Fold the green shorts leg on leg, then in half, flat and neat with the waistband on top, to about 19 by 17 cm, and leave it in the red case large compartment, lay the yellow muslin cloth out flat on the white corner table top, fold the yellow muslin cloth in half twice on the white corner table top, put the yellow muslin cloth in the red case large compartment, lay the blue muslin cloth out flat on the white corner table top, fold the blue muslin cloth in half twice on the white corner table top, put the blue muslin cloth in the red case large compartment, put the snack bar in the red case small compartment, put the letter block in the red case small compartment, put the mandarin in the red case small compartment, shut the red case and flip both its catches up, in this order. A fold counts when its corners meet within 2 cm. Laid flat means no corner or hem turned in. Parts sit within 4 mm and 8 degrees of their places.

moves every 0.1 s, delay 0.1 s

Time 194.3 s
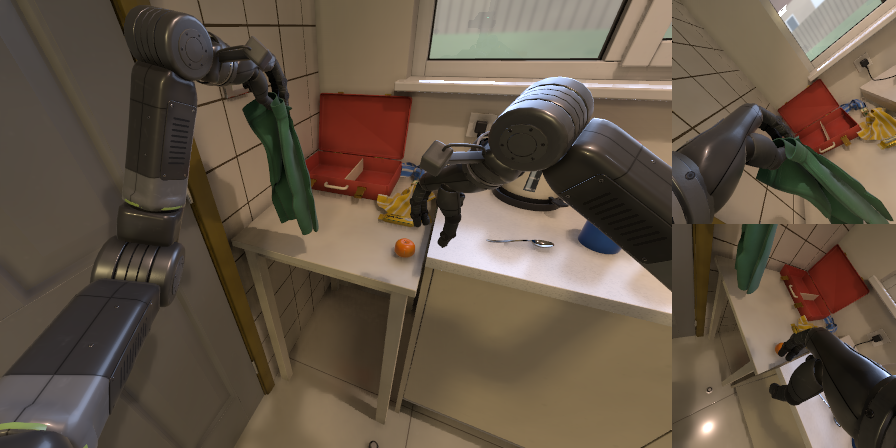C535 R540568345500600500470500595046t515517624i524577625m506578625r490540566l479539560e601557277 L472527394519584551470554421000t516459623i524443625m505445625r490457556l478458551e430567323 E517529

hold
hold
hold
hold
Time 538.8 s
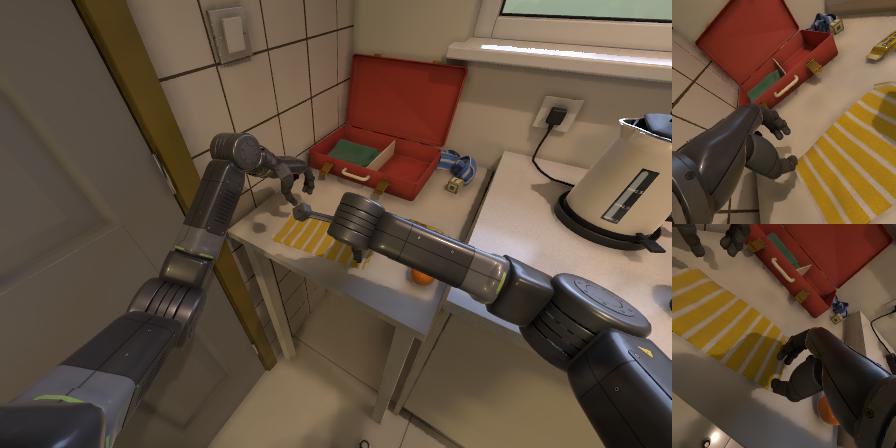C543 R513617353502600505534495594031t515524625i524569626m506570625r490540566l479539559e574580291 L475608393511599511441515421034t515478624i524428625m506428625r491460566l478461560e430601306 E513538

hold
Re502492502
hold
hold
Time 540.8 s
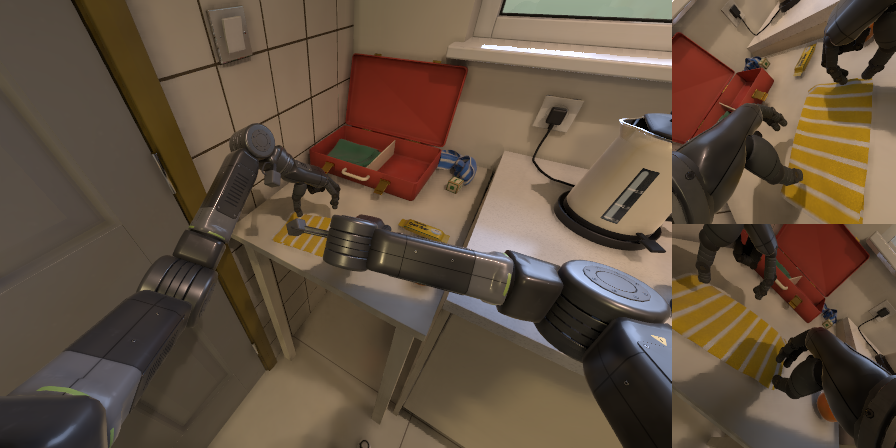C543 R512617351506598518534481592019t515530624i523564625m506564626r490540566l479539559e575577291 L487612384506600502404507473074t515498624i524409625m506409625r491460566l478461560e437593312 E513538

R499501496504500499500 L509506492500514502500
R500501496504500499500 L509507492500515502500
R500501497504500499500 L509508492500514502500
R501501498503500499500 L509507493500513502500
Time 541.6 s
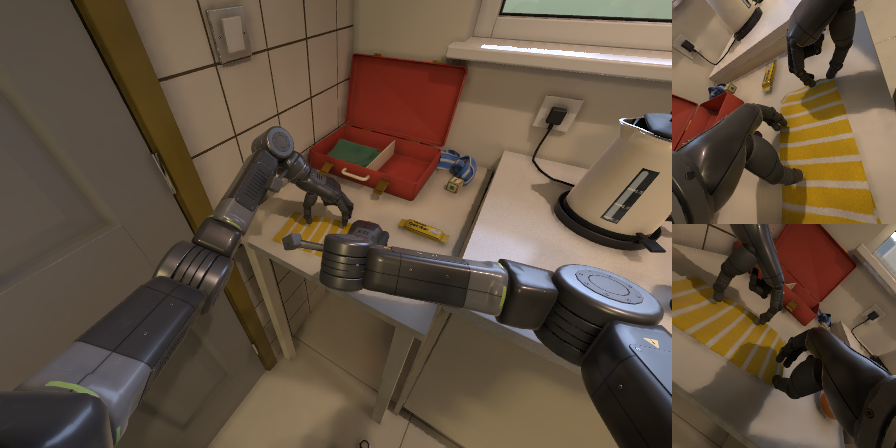C542 R510613349509596526533473590019t515530624i523564625m506564626r490540566l479539559e573573290 L491613379502600500400502507074t515498624i524409625m506409625r491460566l478461560e441583314 E513538

hold
hold
R501499499 L501500499
L501501499
L500503498
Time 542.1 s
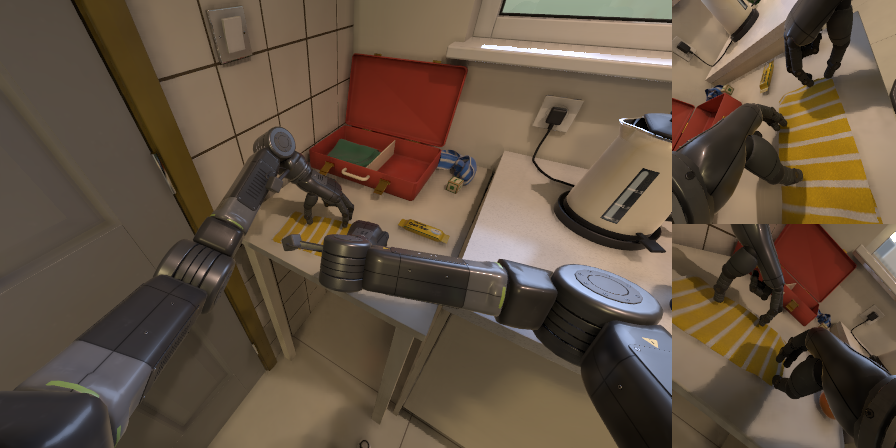C543 R511618350509596526533473590019t515530624i523564625m506564626r490540566l479539559e575579291 L492619380502600500400502507074t515498624i524409625m506408625r491460566l478461560e443589315 E513538

L500503498
L500503498
L500502498
L500503498
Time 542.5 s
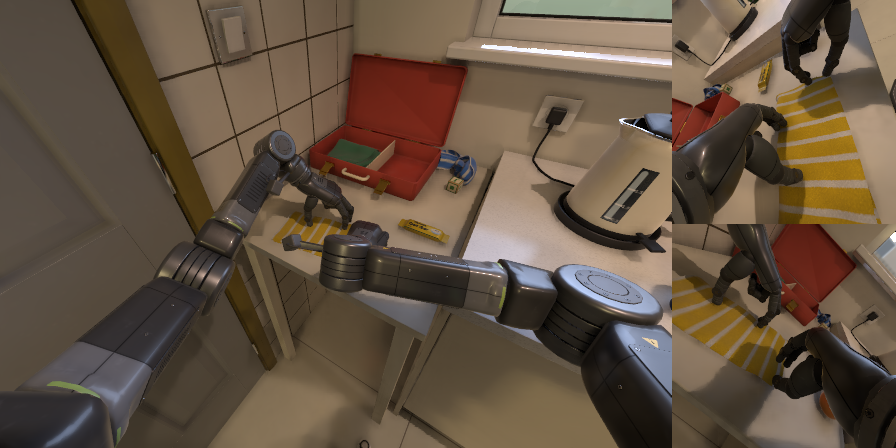C543 R511618350509596526533473590019t515530624i523564625m506564626r490540566l479539559e575579291 L492621379502600500400502507075t515498624i524408625m506408625r491460566l478461560e443590314 E513538

L500503498
L500503498
hold
L500499499
hold
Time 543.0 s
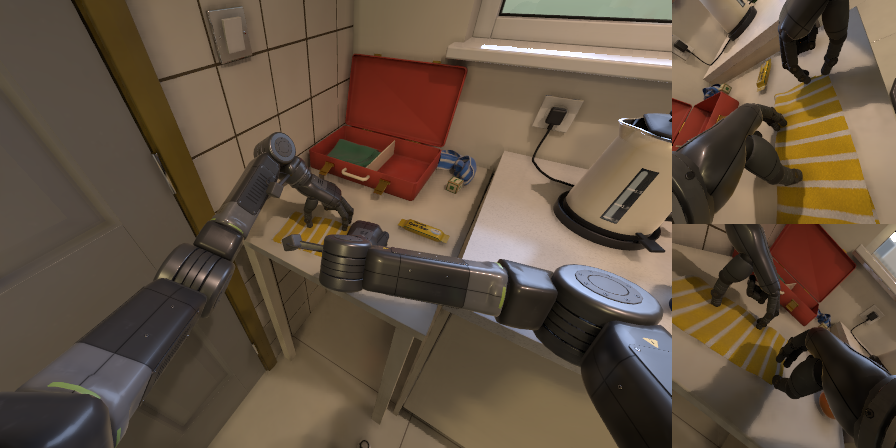C542 R510613349509596526533473590019t515530624i523564625m506564626r490540566l479539559e573573290 L490616378502600500400502507075t515498624i523408625m506408625r491460566l478461560e441585314 E513538

hold
hold
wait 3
R500501499
R500502499
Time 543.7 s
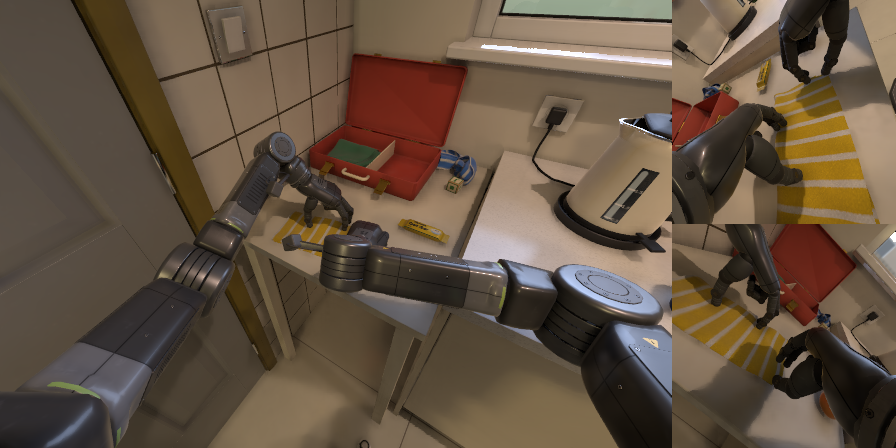C543 R511618350509596526533473590019t515530624i523564625m506564626r490540566l479539559e575579291 L492621379502600500400502507074t515498624i523408625m506408625r491460566l478461560e443590314 E513538

R500503498
R501503498 Lt501501500
R501503498
R501503499
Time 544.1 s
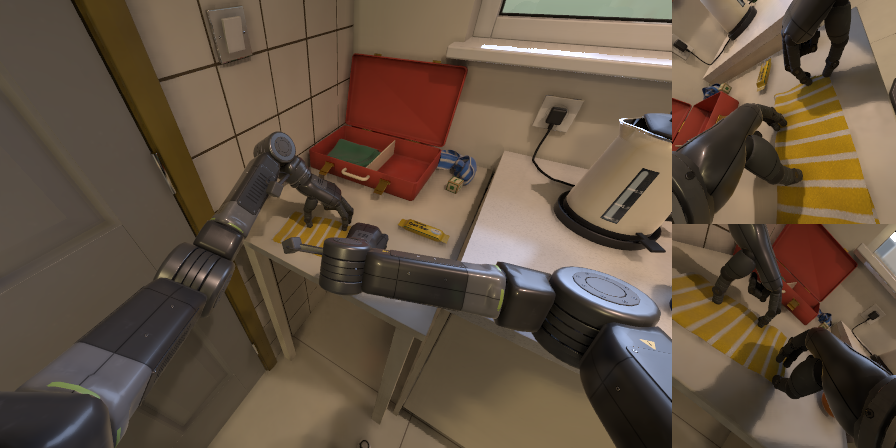C543 R511620350509596526533473590019t515530624i523564625m506564626r490540566l479539559e575580291 L492621379502600500400502507075t515498624i523408625m506408625r491460566l478461560e443590314 E513538

R500503499
R501499499t500499500
hold
Rt500498500
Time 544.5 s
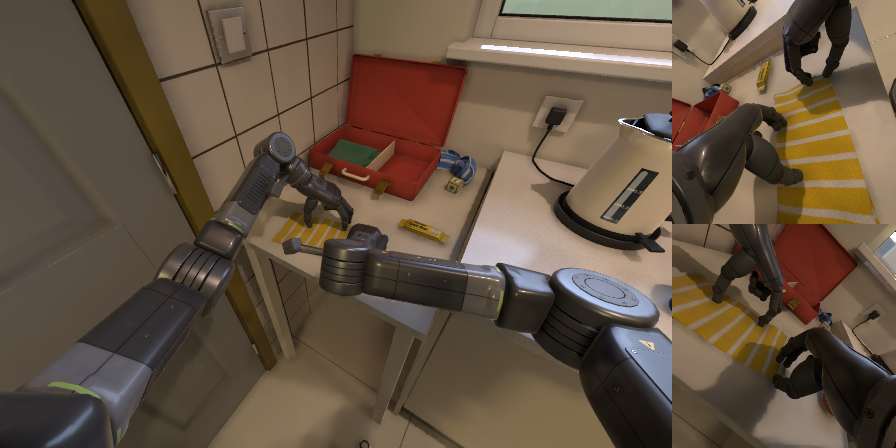C542 R510614349509596526533473590019t515530624i523564625m506564626r490540566l479539559e573574290 L490616379502600500400502507075t515499624i523408625m506408625r491460566l478461560e441585314 E513538

hold
R500499499
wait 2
Lt500499500
R501500499t500499501
R501501499
R501501500 Lt499499500
R501502501
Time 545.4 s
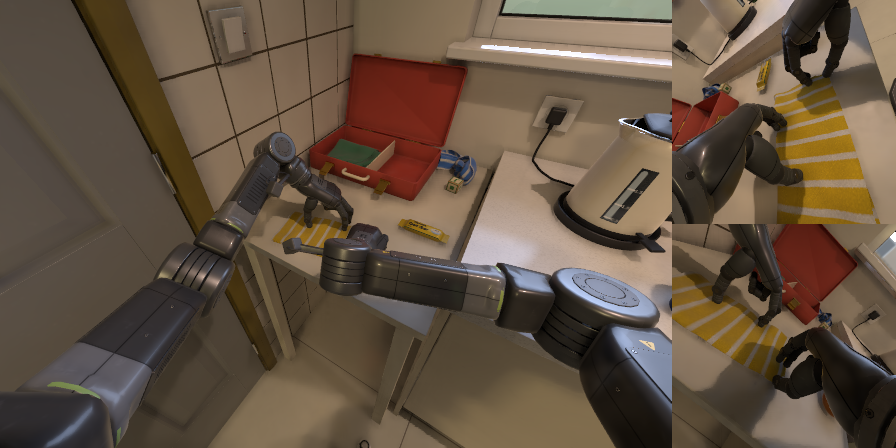C542 R510614349509596526533473590019t515530625i523564625m506564626r490540566l479539559e573574290 L490616378502600500400502507075t515498624i523408625m506408625r491460566l478461560e441585314 E513538

R502502502t500498500
R502501503
R503501503
R503501503
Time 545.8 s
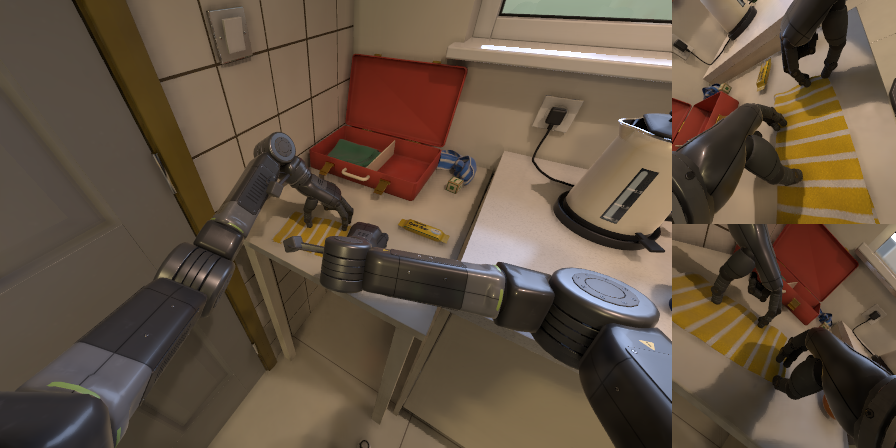C542 R510614351509596526533473590020t514529624i523564625m506564626r490540566l479539559e573574290 L490616379502600500400502507075t515498624i523408625m506408625r491460566l478461560e441585314 E513538

R503500503
R503500503
R502500503t501499501
R502501502
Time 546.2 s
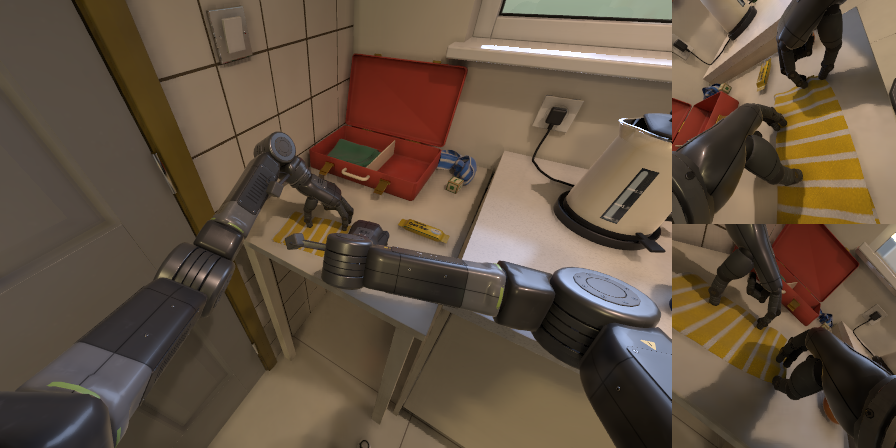C542 R510614352509596525533473590021t515529625i523564625m506564626r490540566l479539559e573574290 L490616378502600500400502507075t515498624i523408625m506408625r491460566l478461560e441585314 E513538

R502501502
Rt501500500
R502501501 Lt501500500
hold
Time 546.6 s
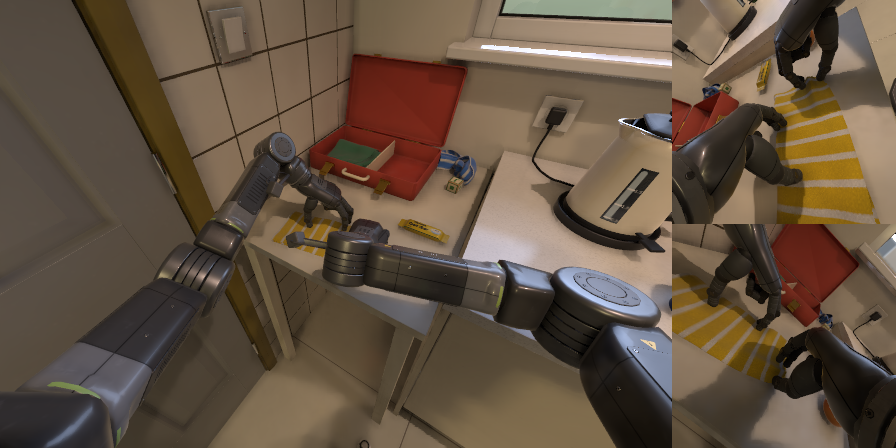C542 R511614353509596526533473590020t515529625i523564625m506564626r490540566l479539559e573574290 L490616379502600500400502507075t515498624i523408625m506408625r491460566l478461560e441585314 E513538

hold
Rt501499500
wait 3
R501500499501500500500t500500499i500499500
R501500499503499499500
R501500498505498498500 Lt500499500
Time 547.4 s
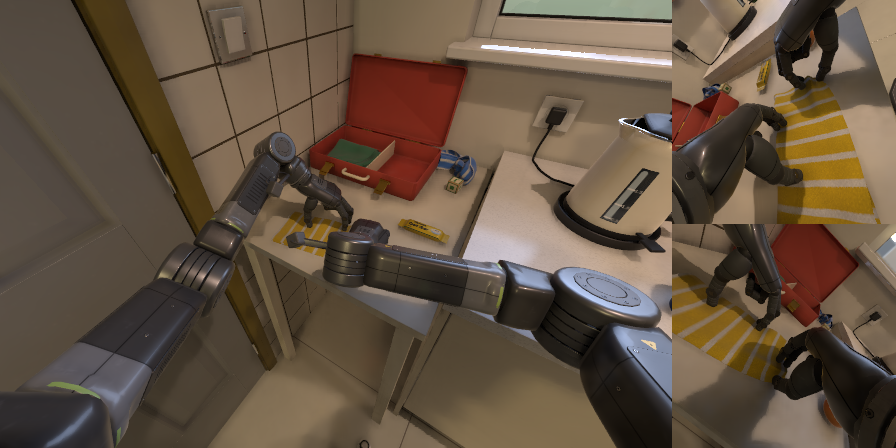C542 R511614353510596528532470590019t515529624i523564625m506564626r490540566l479539559e573574290 L490616378502600500400502507075t515498624i523408625m506408625r491460566l478461560e441585314 E513538

R500500498507498497500t500499501m500499500
R500500498507498498500t500503500i500498500m500497499r500500499
R500500498507498498500t500508498i500495499m500495498r500500497l500500498
R501501498507498498500t501510498i499494499m500494498
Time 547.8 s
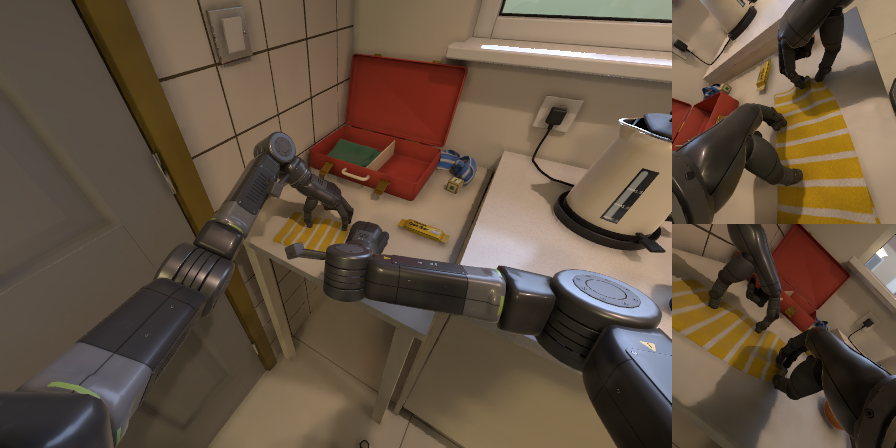C542 R511615353512593536529462588013t516533623i523561625m506561625r490540565l479539559e574575289 L490616378502600500400502507074t515498624i523408625m506408625r491460566l478461560e441585314 E513538

R500500498508498497500t500504499i500497499m500497499r500500497l500500497
R500499498507499498500t500505499i500497499m500497499r500500497
R500499499505499499500t499493502i501504501m500504502r500500502l500500502
R501499499498500501500r499501504
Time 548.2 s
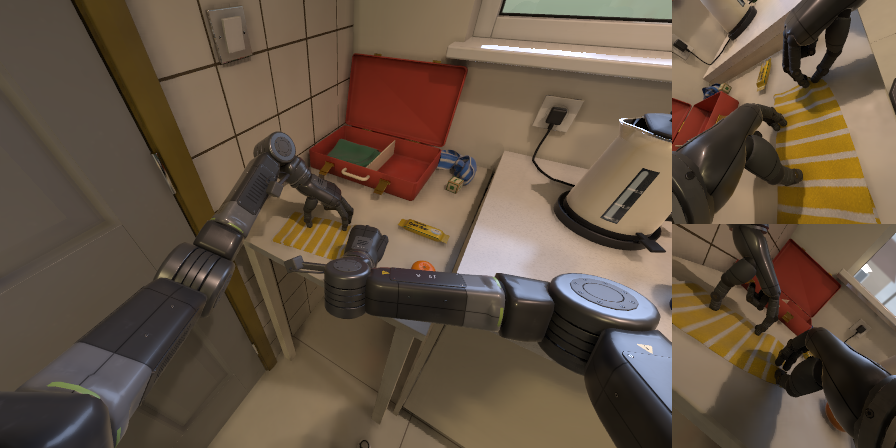C543 R512620353513589544526454585008t515537623i524559625m506560625r491540563l479539558e576582290 L492621379502600500400502507075t515498624i523408625m506408625r491460566l478461560e443590314 E513538

Rl500500502
Rr500500502l500500501
Rt499495502
hold
R501500500497500500500t499494502
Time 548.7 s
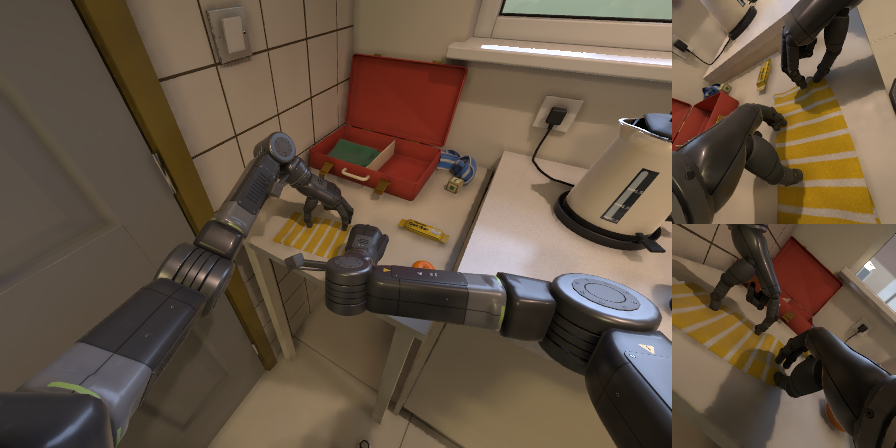C542 R511614352513590541527457586012t515535624i524562625m506562625r490540566l479539559e574576289 L490616378502600500400502507075t515498624i523408625m506408625r491460566l478461560e441585313 E513538

R501501501493500502500t499493502
R502502501490500503500
R502502501488499503500t499492501
R502502501488498503500
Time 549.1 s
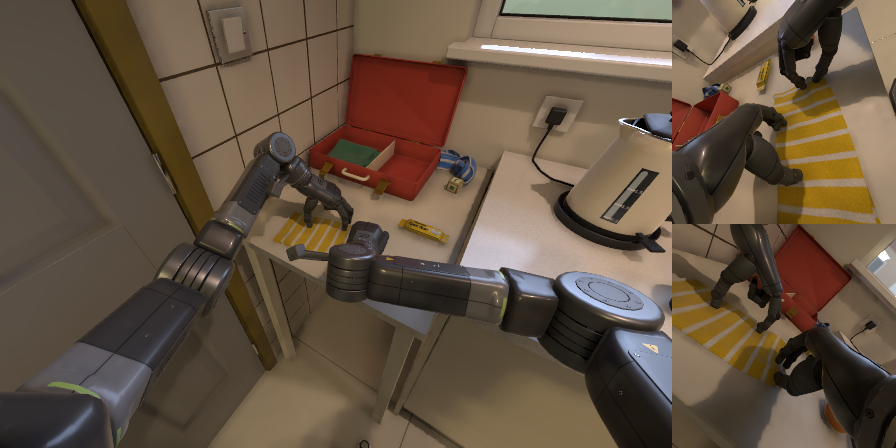C542 R511615353510595531527468591012t515535624i524562625m506562625r490540566l479539559e574575289 L490616378502600500400502507075t515498624i523408625m506408625r491460566l478461560e441585314 E513538

R501501501489498503500t499490502
R501501500490498503500
R501502500490497503500t499491502
R501502500491497503500t500492501
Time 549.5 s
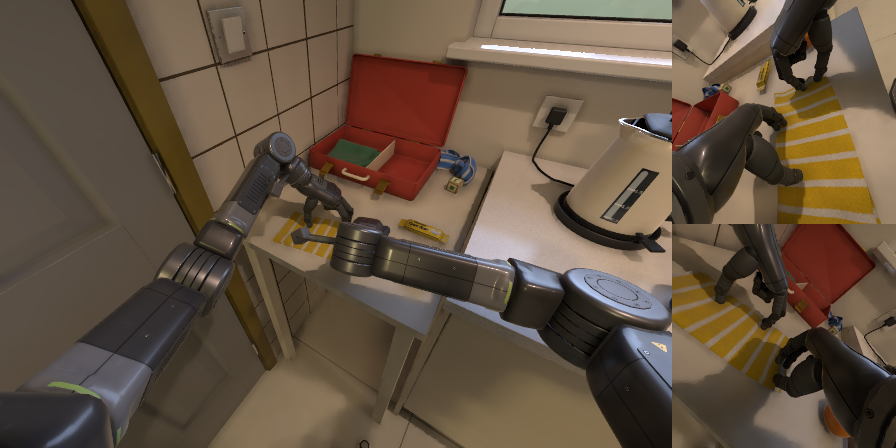C542 R511615353505598517526483595015t515532625i524562625m506562625r490540566l479539559e575574289 L490616378502600500400502507075t515498624i523408625m506408625r491460566l478461560e441585313 E513538

R501502500492497502500
R501502500494498501500
R501501499496499501500
Rt500493501i500502500m500502500
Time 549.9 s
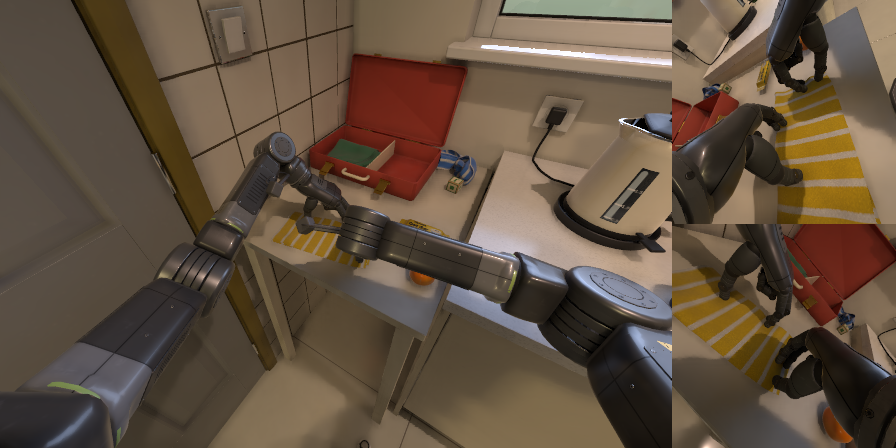C542 R511615354502600508523492597018t515529625i524562625m506562625r490540566l479539559e575573289 L490616378502600500400502507075t515498624i524408625m506408625r491460566l478461560e441585313 E513538

hold
R500502499499500500500t500493500i500504500m500504500
R501502500t500493500
R501501500499500500500t500492500i500504500m500504500
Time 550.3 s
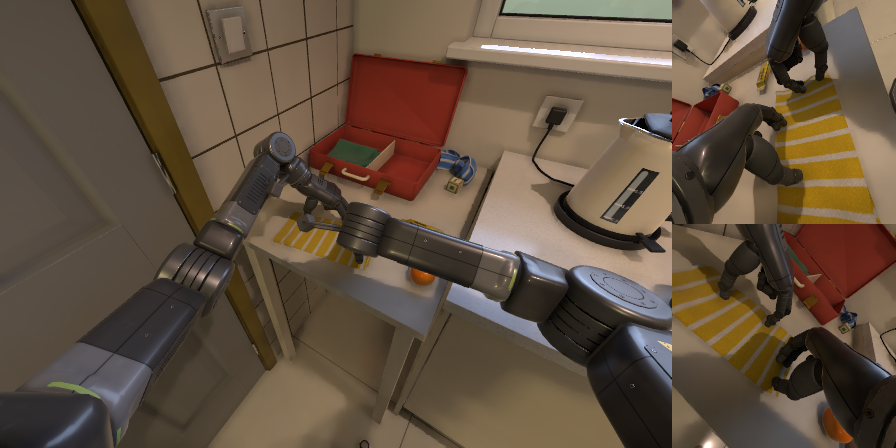C542 R511615354502600507523493597025t515526624i524565625m506566626r490540566l479539559e575573289 L490616378502600500400502507075t515498624i524408625m506408625r491460566l478461560e441585313 E513538

R501501501
R501501501499500500500t500492500i500503500m500503500
R501501501
R501501501t500492500i500504500m500503500
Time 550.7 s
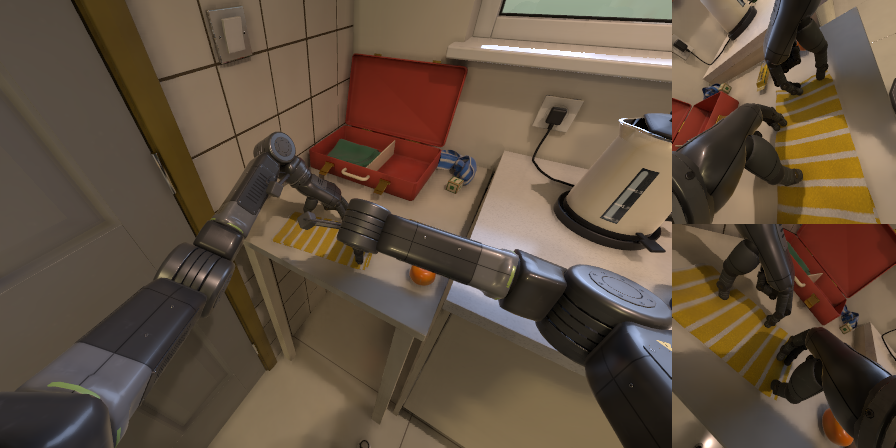C542 R511615355502600505523494597033t515521624i524569625m506569626r490540566l479539559e574573290 L490616378502600500400502507075t515498624i523408625m506408625r491460566l478461560e441585313 E513538

R501501501500500501500i500503500 Lt500500501
R501501501t500493501i500504500m500504500
R501501501499500500500
R501501501t500493501i500503500m500504500 Lt500501500m500501500
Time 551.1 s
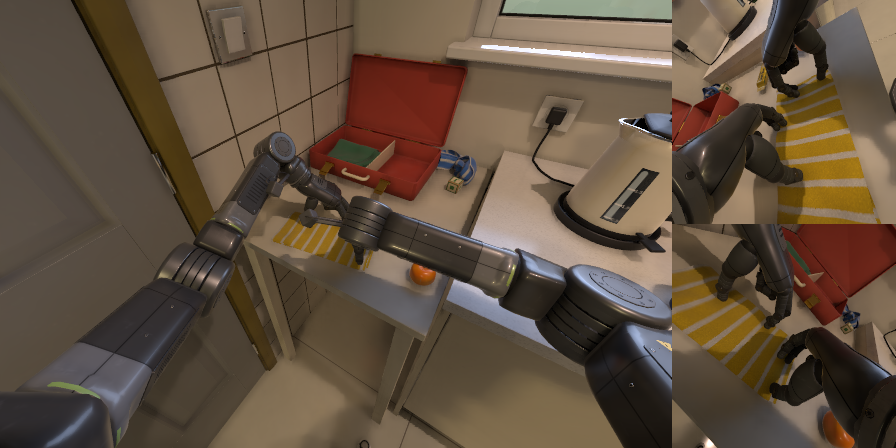C542 R511615356501600505523495597042t515517624i524573625m506573626r490540566l479539559e574573290 L490615378502600500400502507075t515498625i523408625m506408625r491460566l478461560e441585313 E513538

R501502501t500494500 L500499499t500496500i500503500m500503500r500500499l501500499
R501502501t500493500i500504500m500504500 Lt500489500i500506500m500506500r500500497l501500497
R501501500t500495500 Lt501484500i500508501m500508500
R501501500500500500500t501494500i500504500m500503500 Lt501488499i500506500r499500497l501500497
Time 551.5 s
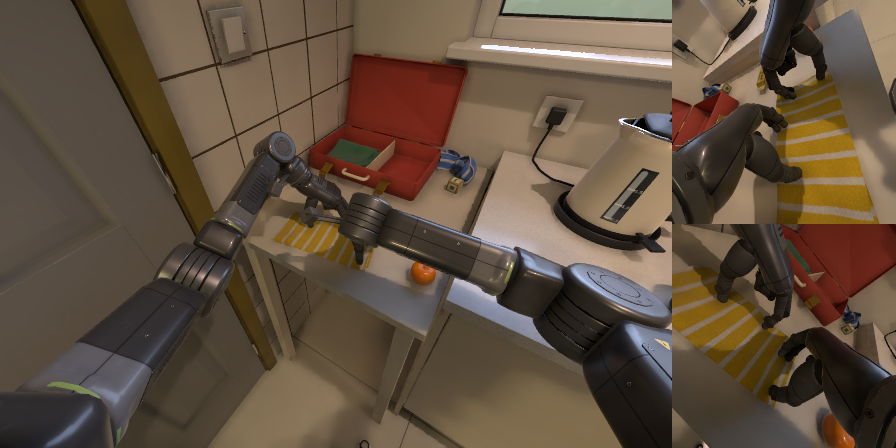C542 R511615357501600504523496597050t515513624i524577625m506578626r490540566l479539559e574573290 L490615378502600500400502507061t515490625i523414626m506414625r491460564l479461558e441585314 E513538

R501501501m500502500 Lt500494499i500504499m500505499r499500497l501500497
R501501501 Lt500497499i500505499m500505499r500500497
R501501501500500500500t501498500 Li500505500m500505500r500500497l500500498
Lt500499500r500499498l500499499
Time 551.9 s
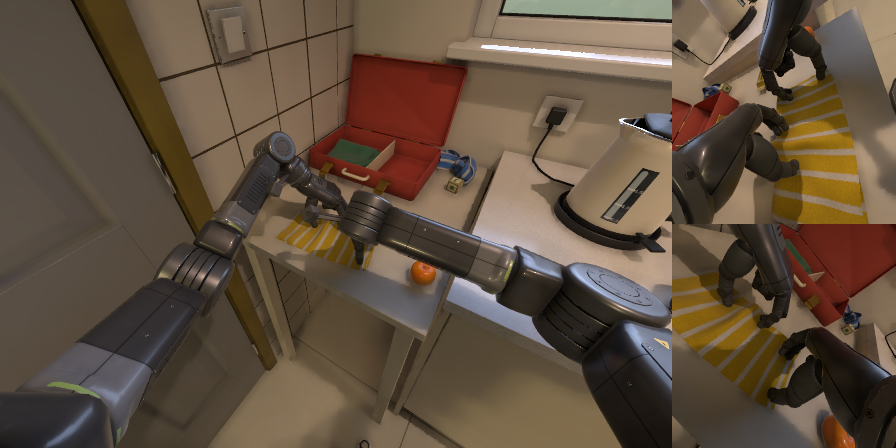C542 R512615358501600504523496597055t515509624i524580625m506580626r490540566l479539559e573572290 L490615378502600500400502507047t515484624i523421625m506421624r490460560l479461555e441585313 E513538

Rt500501500 Lm500503500
R500501499t500505500i499498500m500497499 Li500502500m500502500r500499501l500499501
Rt500511500i499495500m500495499r500500497l500500498 Lr500500502l500500502
Rt501517498i499493499m500493498l501500497 Lr500500503l500500502
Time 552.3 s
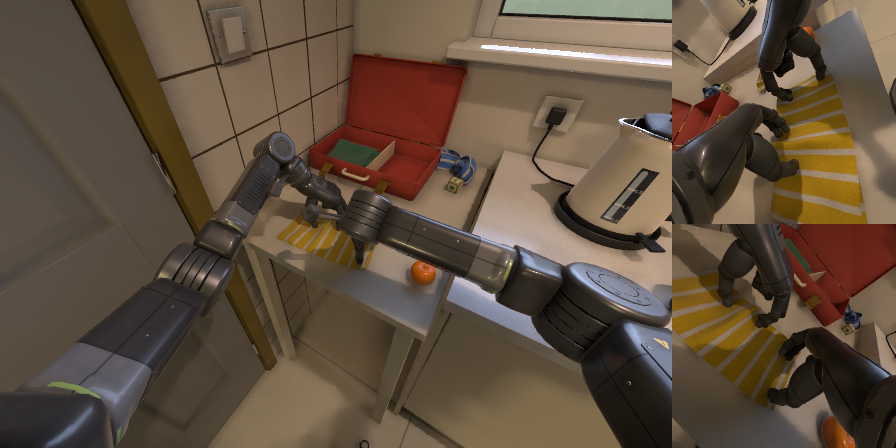C542 R512615358501600503523497597051t515511624i523578625m506577625r490540565l479539559e573572290 L490615378502600500400502507045t515484624i523424625m506424625r490459561l479460555e441585313 E513538

Rt500503500i500502500m500503500r500500501l500500501 Lm500501500l500500502
Rl500500502 Lr500500502
Rt500493501m500505501 Li500501500l500500501
Rt500493501
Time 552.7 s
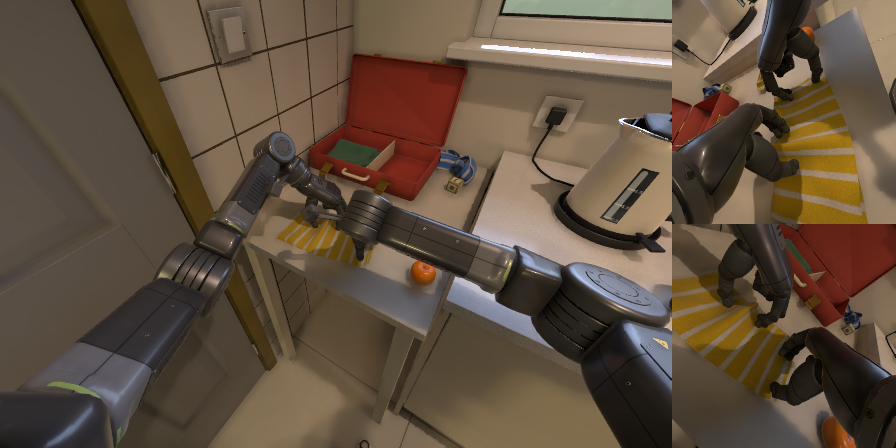C542 R512615358501600503523496597046t515518624i523579625m506579625r490540566l478539559e573572290 L490615378502600500400502507044t515484624i523424625m506425625r490459563l478460557e441585313 E513538

Rt500493501 Lr500500501l501501501
Rt500493500
hold
hold
hold
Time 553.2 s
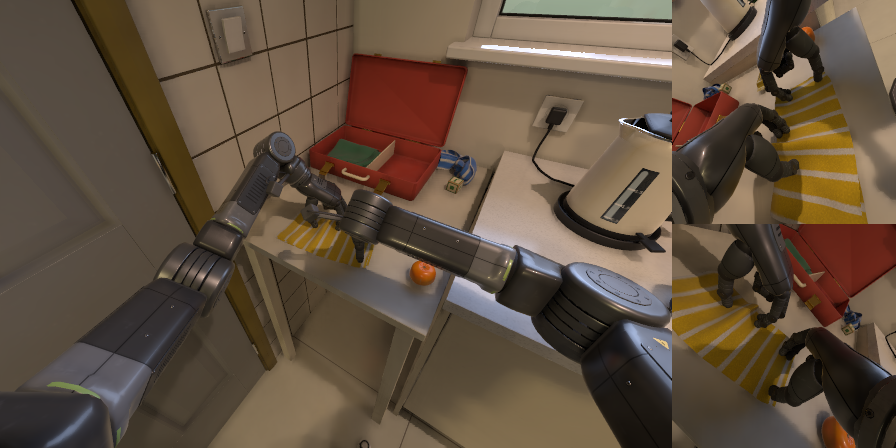C542 R512615358501600504523496597052t515512624i523579625m506579625r490540566l478539559e573572290 L490615378502600500400502507044t515484624i523425625m506425625r490459564l479461558e441585313 E513538

hold
Rt501498501 Ll500500501
R501501499 L501500499i500499500m500499501r500500501
Rt501496500i500502500m500502500 L501501499t500502500i500497500m500497501l500500501
R500502499 L501502499i500496500m500496500r500501501l500500501
R500502499m500502500
Lt499502500
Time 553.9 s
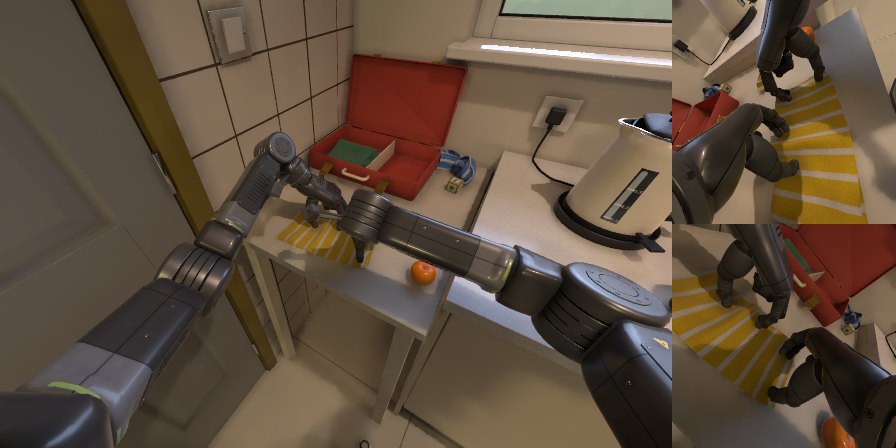C542 R512615358501600504523496597055t515511624i523581625m506582625r490540566l478539559e573572290 L490616378502600500400502507048t515485624i523421625m506421625r490460566l479461560e441585314 E513538

Rt500494500i500503500m500503500 Lt499504500i500497500m500497500
R500501500500500500500 Lt499505500
R501502501t500492500i500504500m500504500 Lt499507500i500496500m500496500
R501501502t500493500 Lt499508500
Rt501492500i500504500m500504500 Lt499509500i500496500m500497500
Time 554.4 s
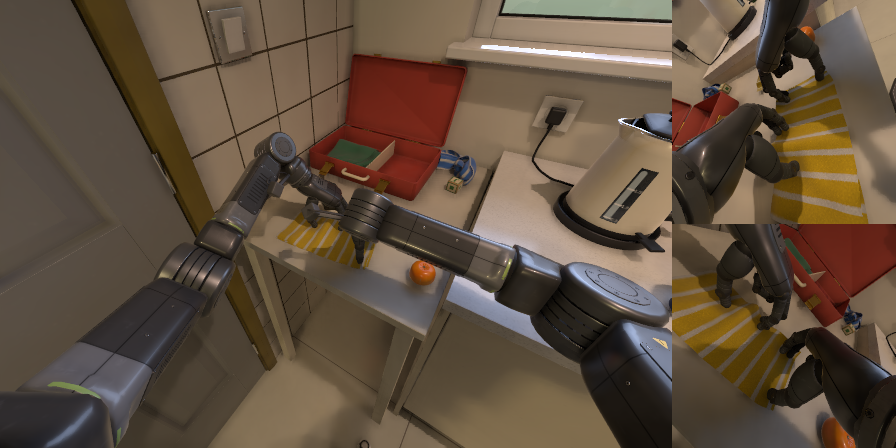C542 R512615359501600503523497597063t515507624i523585625m506585625r490540566l478539559e573572290 L490616379502600500400501507055t515488624i523418625m506417625r490460566l479461560e441585314 E513538

R500501501t500493500 Lt500509500m500497500
R500501502500500500500t500492500i500504500m500504500 Lt500509500i500496500m500496500
R500501502i500503500 Lt501508500
R501501501 Lt501508500i500496500m500495500
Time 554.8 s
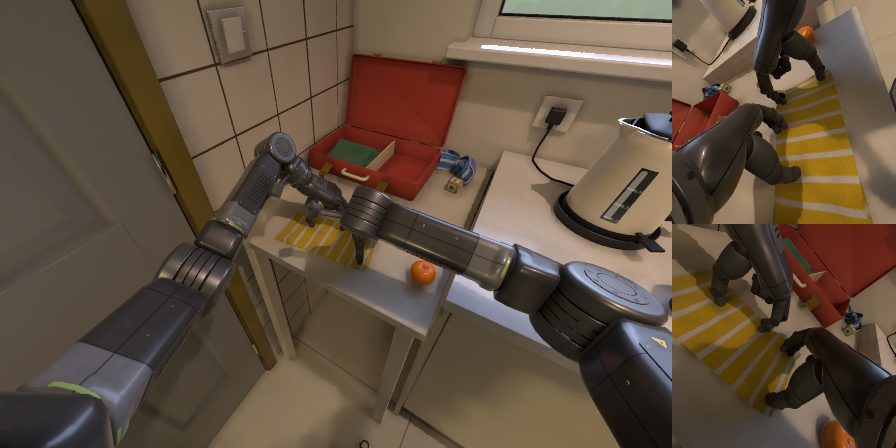C542 R512615360501600502523497597074t515500624i523589625m506589625r490540566l478539559e572572290 L490616379501600500400501507066t514495624i523414625m506414625r490460566l479461560e441585314 E513538

R501501501m500500501 Lt501507500
R501501501t501505500i500497500m500497500r500500499 Lt501508500i500495500m500496500
Rt501513501i500494500m500495500r500500497l501500497 Lt501506500
R501501500t501518501i500492500m500493499 L499502499t501504500i500498500
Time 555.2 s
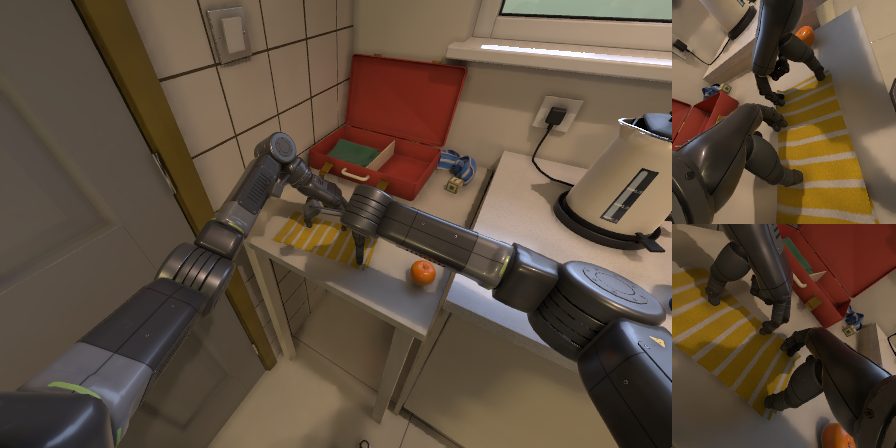C542 R512615361501600502523497597073t515500624i523588625m506587625r490540566l479539559e572572291 L491616378502600500400501507078t515502624i523409625m506409625r490460566l479461560e441585314 E513538

Rt501514500r500500497 Lm500501500
Rt500508500m500497500r500500497l501500498 Lt500493501i500504500m500504500l500500499
Ri500498500m500498501r500500497l500500498 Lt501485501i500507500m500507500r500500497l501500497
Ri500497500m500497501r500500497l500500498 Lt501481501i500509501m500508500
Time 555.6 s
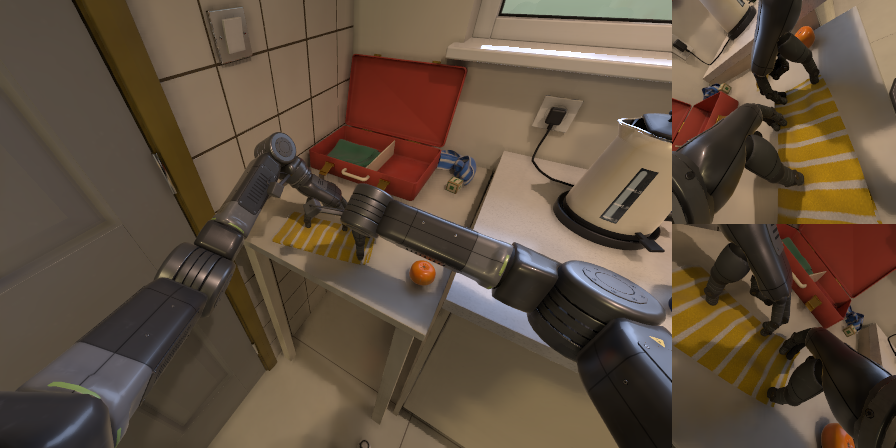C542 R512615361501600502523498597056t515510625i523582625m506580625r490540562l479539556e572572291 L490616379501600500400501507076t515502625i523410625m506411625r490460566l479461559e441585314 E513538

Rt500502500m500498500r500501498l500501499 Lt501484500i500506500r500500497l501499497
R501501500t500495499i500507500m500509500r500500505l500500504 Lt501491500m500503500r500500497l501500497
Rt501491499i500511500m500513500 L502502499i500502500m500502500r500500497l500500498
Rt501490499m500510500 Lt500497500i500502500m500503500r500500497l500500498
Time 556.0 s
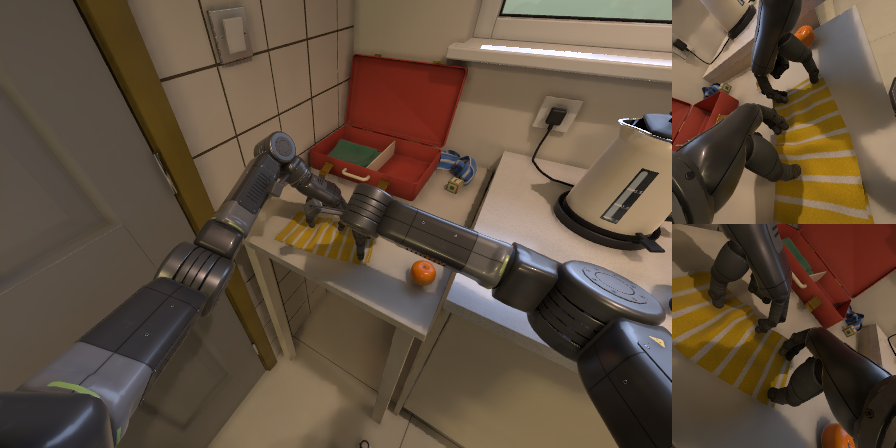C542 R513615361501600502523498597060t515509624i523584626m506584625r491540563l479539557e572572291 L490616379501600500400501507058t515491625i523417626m506418625r491460561l479461555e441585314 E513538

Rt501491500l500500502 Lt500498499i500501500m500502500r499499498l500499499
Rr500500501 L501501498t500499499r499498500
R501501498t500496500 Lt500498500i500501500l500499501
Li500502500m500501500r500499502l500500502
